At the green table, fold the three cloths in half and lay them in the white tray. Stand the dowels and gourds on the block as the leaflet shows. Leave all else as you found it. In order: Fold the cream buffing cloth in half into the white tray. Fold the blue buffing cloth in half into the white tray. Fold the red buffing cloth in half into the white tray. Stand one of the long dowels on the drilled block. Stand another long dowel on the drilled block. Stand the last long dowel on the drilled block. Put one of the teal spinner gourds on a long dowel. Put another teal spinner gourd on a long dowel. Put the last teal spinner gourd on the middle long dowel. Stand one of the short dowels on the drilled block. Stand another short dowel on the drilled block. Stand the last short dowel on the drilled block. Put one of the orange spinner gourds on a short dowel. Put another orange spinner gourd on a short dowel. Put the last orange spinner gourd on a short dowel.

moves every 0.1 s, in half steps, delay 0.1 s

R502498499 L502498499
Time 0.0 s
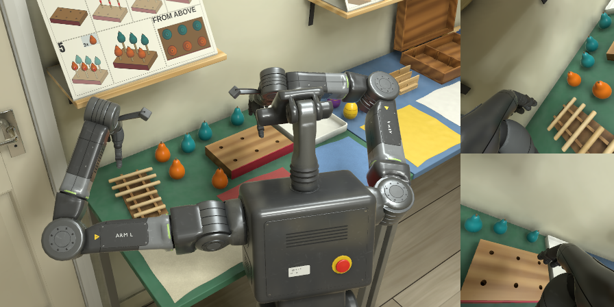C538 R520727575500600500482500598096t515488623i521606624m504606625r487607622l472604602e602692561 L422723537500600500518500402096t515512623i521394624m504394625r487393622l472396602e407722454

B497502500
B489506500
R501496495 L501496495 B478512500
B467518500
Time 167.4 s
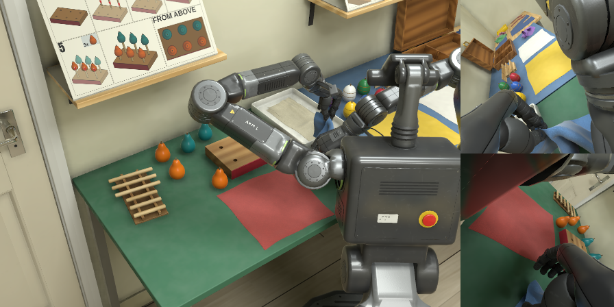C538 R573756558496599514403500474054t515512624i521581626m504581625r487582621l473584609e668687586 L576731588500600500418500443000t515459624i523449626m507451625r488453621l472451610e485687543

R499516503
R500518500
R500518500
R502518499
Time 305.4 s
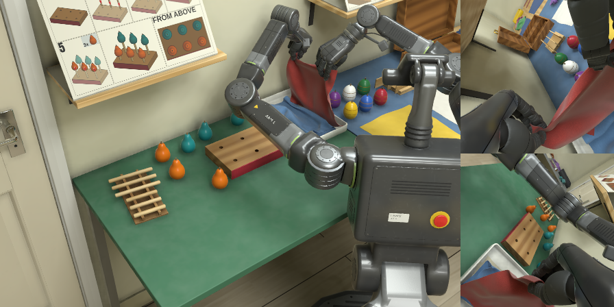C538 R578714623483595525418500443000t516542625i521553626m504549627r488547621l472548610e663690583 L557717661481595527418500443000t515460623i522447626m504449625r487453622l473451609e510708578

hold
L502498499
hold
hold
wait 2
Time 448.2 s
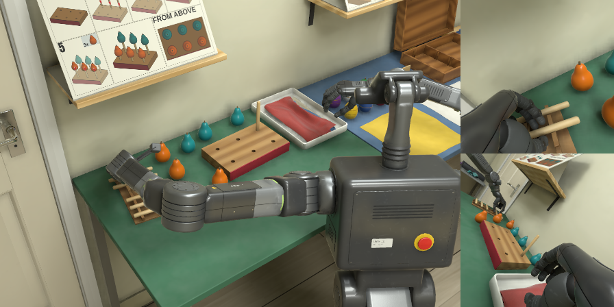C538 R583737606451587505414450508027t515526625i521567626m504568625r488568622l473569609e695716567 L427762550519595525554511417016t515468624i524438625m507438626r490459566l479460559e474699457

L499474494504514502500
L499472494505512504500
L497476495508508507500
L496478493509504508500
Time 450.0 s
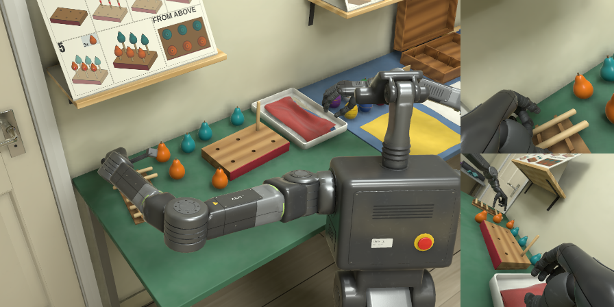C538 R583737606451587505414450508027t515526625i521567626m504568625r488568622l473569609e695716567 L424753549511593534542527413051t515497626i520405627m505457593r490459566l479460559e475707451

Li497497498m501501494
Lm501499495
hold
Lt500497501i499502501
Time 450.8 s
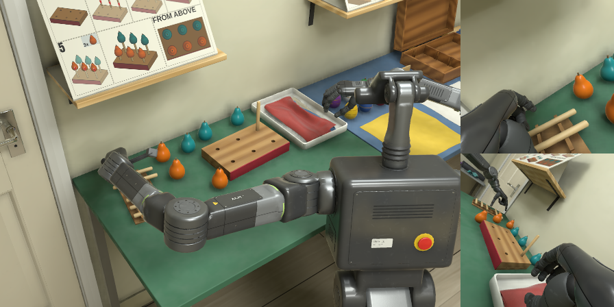C538 R583737606451587505414450508027t515526625i521567626m504568625r488568622l473569609e695716567 L424753549511593534542527413059t515505624i515406626m507456575r490459566l479460559e475707451

Lt500489492i501512482
Lt501486484i501510486
Lt501489485i502510493
Lt501490489i502510498
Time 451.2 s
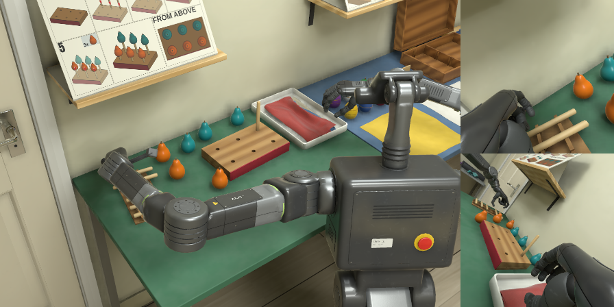C538 R583737606451587505414450508027t515526625i521567626m504568625r488568622l473569609e695716567 L424753549511593534542527413036t516490617i516422609m507456575r490459566l479460559e475707451

Lt501489496i502511500
Lt501490499i500505500
Lt501491500i500502500
Lt500501499i500501499m500500499r500500499
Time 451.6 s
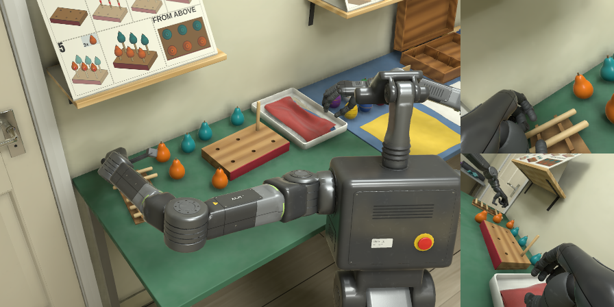C538 R583737606451587505414450508027t515526625i521567626m504568625r488568622l473569609e695716567 L424753549511593534542527413017t517477607i518433608m507456575r490459566l479460559e475707451

Lt499505500i500502500m499500500r500501500
Lt500501500
Lt500497500r500500501
hold
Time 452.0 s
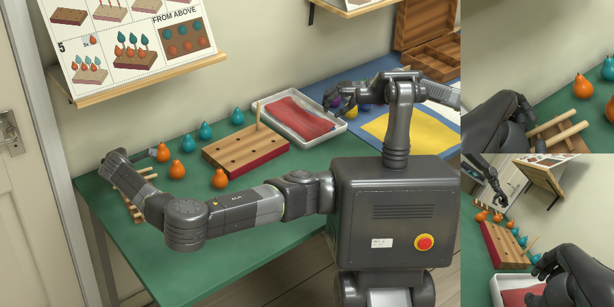C538 R583737606451587505414450508027t515526625i521567626m504568625r488568622l473569609e695716567 L424753549511593534542527413017t517477607i518435608m506456574r490460566l479460559e475707451

hold
Lt500498499i500504499m501500499r500500499
Lt500498500i500501500m501500500r499500500
Lt500499500i500502500
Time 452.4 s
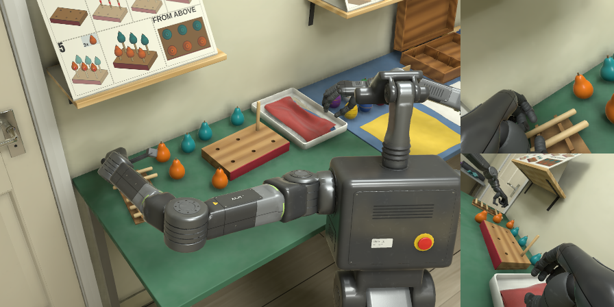C538 R583737606451587505414450508027t515526625i521567626m504568625r488568622l473569609e695716567 L424753549511593534542527413011t517472606i518436608m506456574r490460566l479460559e475707451

L502498499t500499500i500499500
L502500499
L502502499r501500500
L502502499
hold
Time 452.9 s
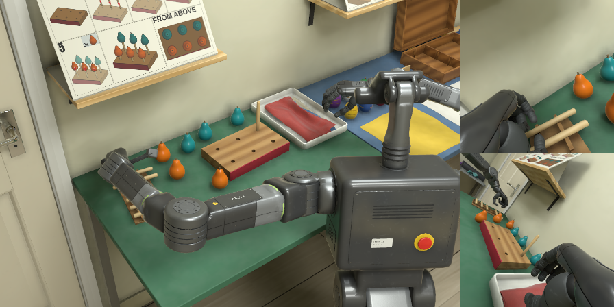C538 R583737606451587505414450508027t515526625i521567626m504568625r488568622l473569609e695716567 L424754549511593534542527413010t517471606i518436608m507456574r490460566l478460559e475707451

L502500499
L502502499
L502502499
L502502499
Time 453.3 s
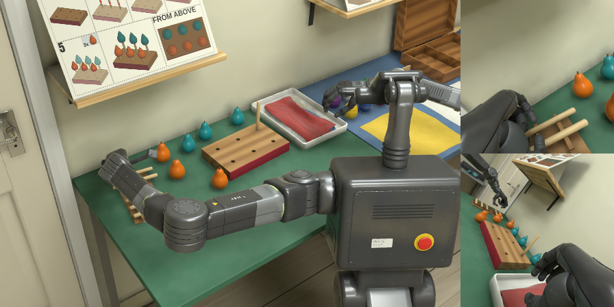C538 R583737606451587505414450508027t515526625i521567626m504568625r488568622l473569609e695716567 L424755549511593534542527413010t517471606i518436608m507456574r490460566l479460559e475707451

hold
L503500498
L502500499
L501500497
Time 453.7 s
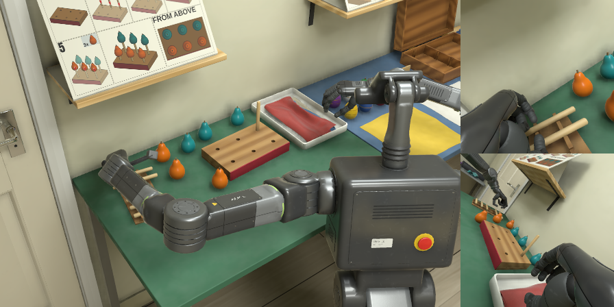C538 R583737606451587505414450508027t515526625i521567626m504568625r488568622l473569609e695716567 L424756549511593534542527413010t517471606i518436608m507456574r490460566l479460559e475708451

L502500499
L502502499
hold
L502500499
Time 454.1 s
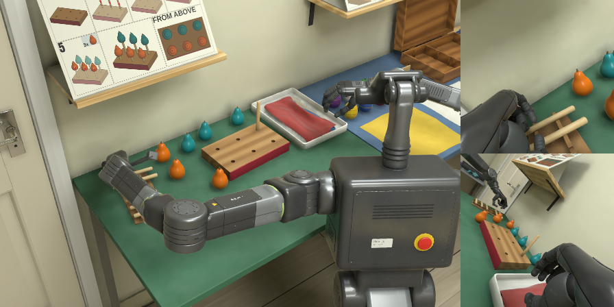C538 R583737606451587505414450508027t515526625i521567626m504568625r488568622l473569609e695716567 L424757549511593534542527413010t517471606i518436608m507456574r490460566l479460559e475708451

L502500499
L502502499
L502502499
hold
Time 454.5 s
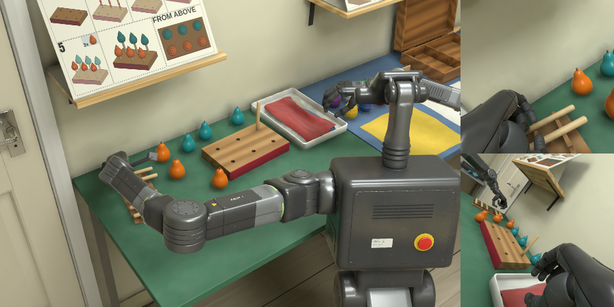C538 R583737606451587505414450508027t515526625i521567626m504568625r488568622l473569609e695716567 L424757549511593534542527413010t517471606i518436608m507456574r490460566l479460559e475709451

L502500499
L502502499
L502502499501498502500
hold
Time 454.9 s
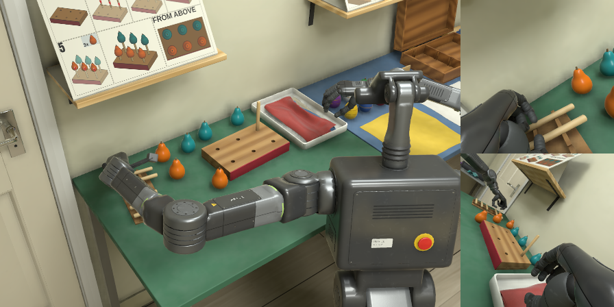C538 R583737606451587505414450508027t515526625i521567626m504568625r488568622l473569609e695716567 L424758549511593534542527413010t517471606i518436608m507456574r490460566l479460559e475709451

L502498496
hold
hold
hold
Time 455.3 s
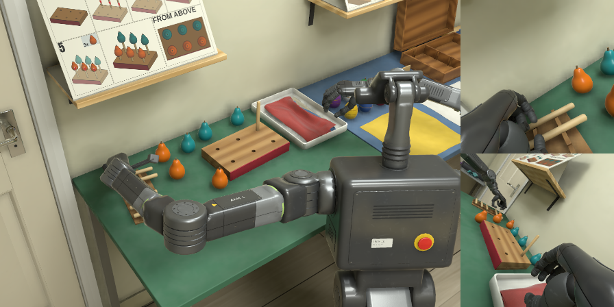C538 R583737606451587505414450508027t515526625i521567626m504568625r488568622l473569609e695716567 L424759549510593535542527414010t517471606i518436608m507456574r490460566l479460559e475709451

L502500499
L503502501
L503506501503502501500
L503508501504502502500
L503510501504500502500
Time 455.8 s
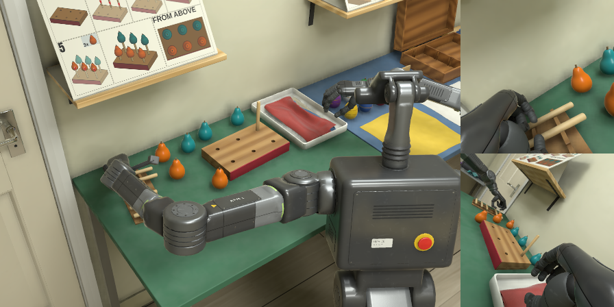C538 R583737606451587505414450508027t515526625i521567626m504568625r488568622l473569609e695716567 L424760549511593535542528414010t517471606i518436608m507456574r490460566l479460559e475710451

L503508501504500502500
L502508499504500502500
L502508499505500501500
L502510499
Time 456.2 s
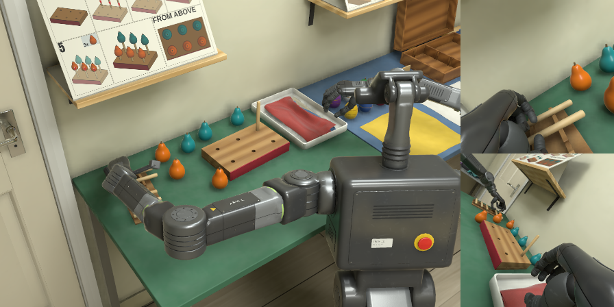C538 R583737606451587505414450508027t515526625i521567626m504568625r488568622l473569609e695716567 L424763550509592538541531414010t517471606i518436608m507456574r490460566l479460559e475712450

L500508500
L500510500
L502508499
L501508497t500500501
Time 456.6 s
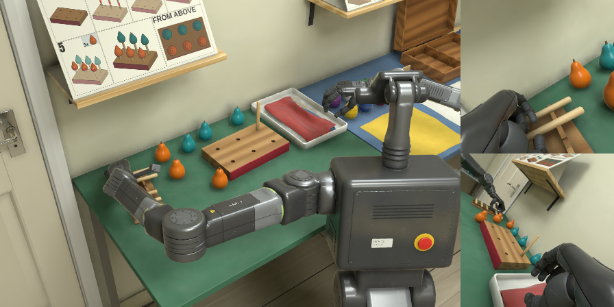C538 R583737606450587505414450508027t515526625i521567626m504568625r488568622l473569609e695716567 L424765550509592539541532415010t518471606i518436608m507456574r490460566l479460559e474714450

L501506497
hold
hold
Lt498500500
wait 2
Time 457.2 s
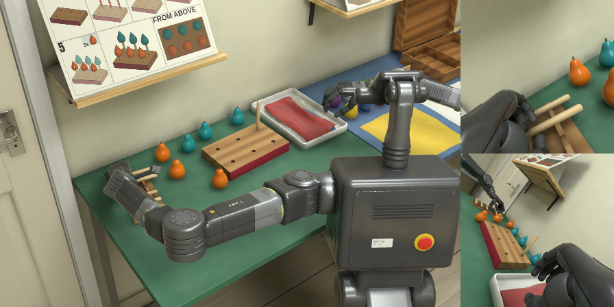C538 R583737606451587505414450508027t515526625i521567626m504568625r488568622l473569609e695716567 L424766550509592539541532415009t518471607i518436608m507456574r490460566l479460559e474715450

Lt499495500i501505500
hold
Li500505500
Li500505500
Li500505500
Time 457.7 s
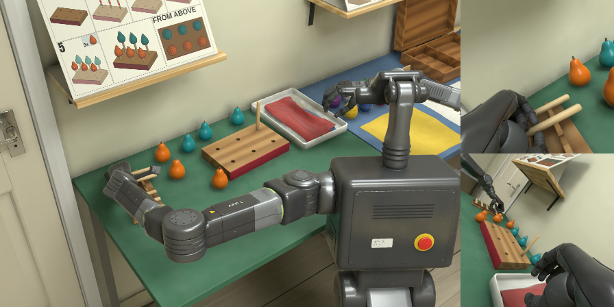C538 R583737606451587505414450508027t515526625i521567626m504568625r488568622l473569609e695716567 L424766550509592539541532415003t518466607i518441608m507456574r490460566l479460559e474715450

Lt499502500i500501500
Lt500500498i501501498m500500499r500500499
Lt500498498i501502498m500500497r500500497l500500497
hold
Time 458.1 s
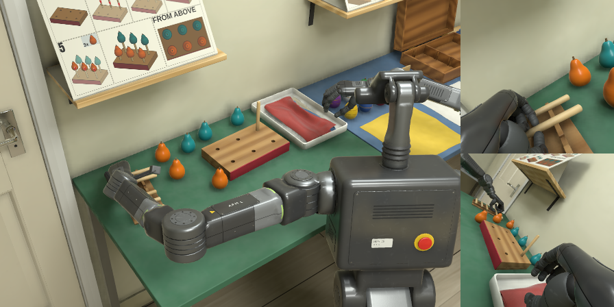C538 R583737606451587505414450508027t515526625i521567626m504568625r488568622l473569609e695716567 L424766550509592539541532415002t518466606i519442607m507456574r490460566l479460559e474715450

Lt500497499i500503499m500500497r500500497l501500497
Lm500500497r500500497l501499498
Lt500499500i500502500m500500497l500499498
Lm500500497r499499498
L502496499
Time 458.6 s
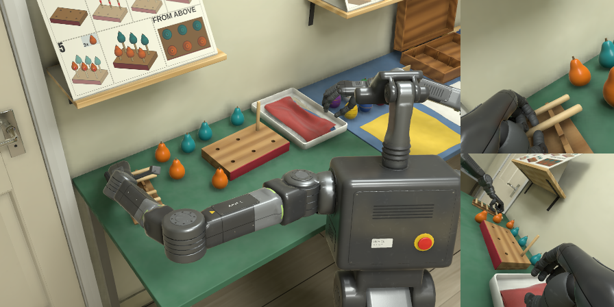C538 R583737606451587505414450508027t515526625i521567626m504568625r488568622l473569609e695716567 L424766550509592539541532415001t518465606i519443607m507456569r491460561l479460555e474715450

L502490499
L502482499
L502478499e501484502
L503478498
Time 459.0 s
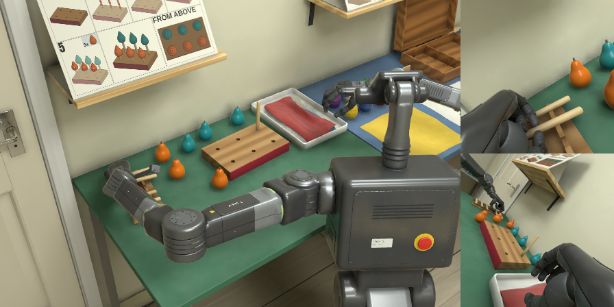C538 R583737606451587505414450508027t515526625i521567626m504568625r488568622l473569609e695716567 L424765550509592539541532415001t518466606i519443608m507456567r490459560l478459554e474715450

L502478499
L502476499
L502476499
L502478499
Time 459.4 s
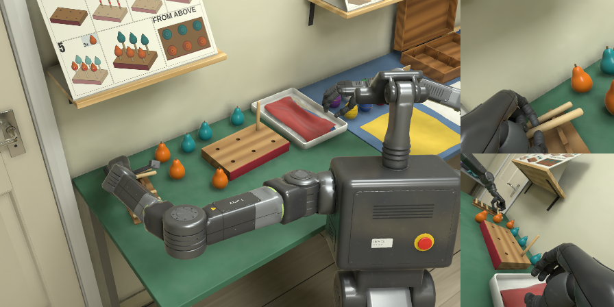C538 R583737606451587505414450508027t515526625i521567626m504568625r488568622l473569609e695716567 L424761550509592539541532415001t518466606i519443608m507456567r490459560l478459554e475712450

L502478499
L501478497
hold
Lt500498500i500503499m500500501
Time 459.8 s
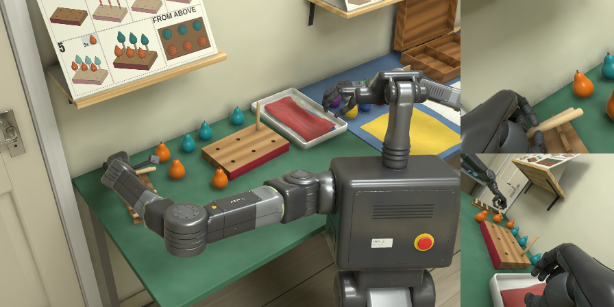C538 R583737606451587505414450508027t515526625i521567626m504568625r488568622l473569609e695716567 L424757550509592539541532415001t518466606i519443608m507456567r490459560l478459554e475710450

hold
L502496499
hold
L508490498501502502500
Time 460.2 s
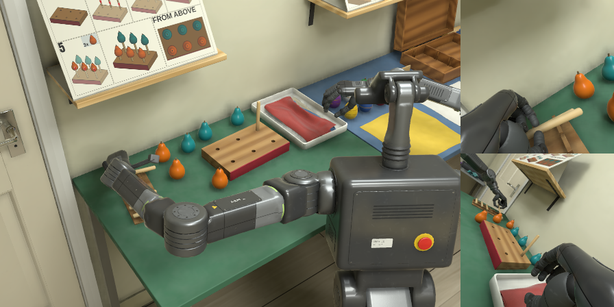C538 R583737606451587505414450508027t515526625i521567626m504568625r488568622l473569609e695716567 L424756550509592539541532415001t518466607i519444608m507456568r490459560l478459554e475710450

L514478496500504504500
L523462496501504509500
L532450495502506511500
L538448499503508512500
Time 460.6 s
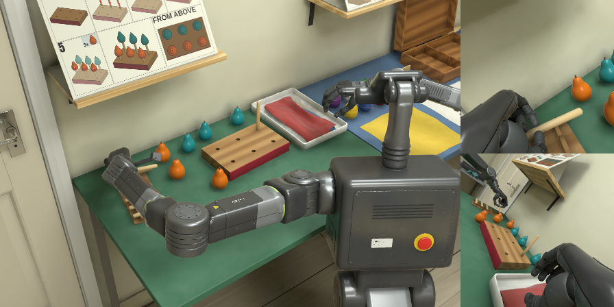C538 R583737606451587505414450508027t515526625i521567626m504568625r488568622l473569609e695716567 L426753550507592539538534414001t518466607i518444608m507456568r490459560l478459554e477708448

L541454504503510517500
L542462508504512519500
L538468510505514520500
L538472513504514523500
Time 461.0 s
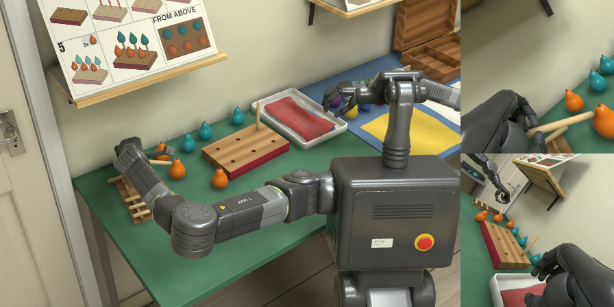C538 R583737606450587505414450508027t515526625i521567626m504568625r488568622l473569609e695716567 L434744551499592540529539412001t518466607i518444608m507456568r490459560l478459554e480705444

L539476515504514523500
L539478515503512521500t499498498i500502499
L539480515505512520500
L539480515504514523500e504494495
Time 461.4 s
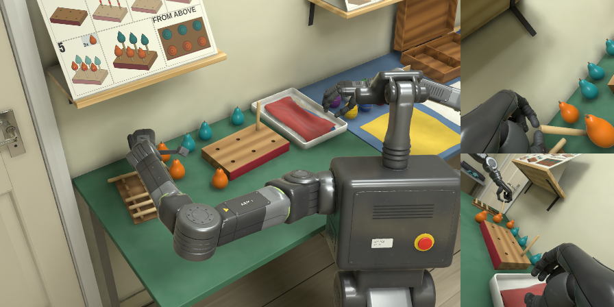C538 R583737606451587505414450508027t515526625i521567626m504568625r488568622l473569609e695716567 L441739554489590543514544411000t518465607i519445607m507456568r490459560l478459554e482704442

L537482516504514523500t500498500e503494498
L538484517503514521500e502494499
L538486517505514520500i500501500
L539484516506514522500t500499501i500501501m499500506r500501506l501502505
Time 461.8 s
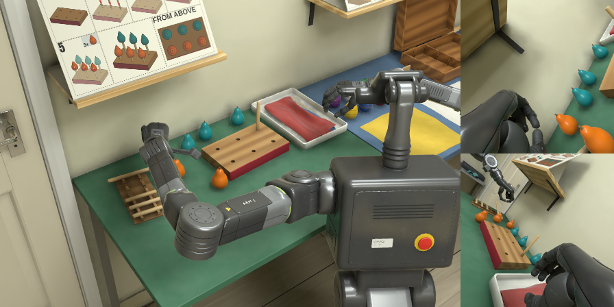C538 R583738606451587504414450508027t515526625i521567626m504568625r488568622l473569609e695716567 L448736558479586547498547412000t517463605i519446607m507456568r490459560l478459554e483702442

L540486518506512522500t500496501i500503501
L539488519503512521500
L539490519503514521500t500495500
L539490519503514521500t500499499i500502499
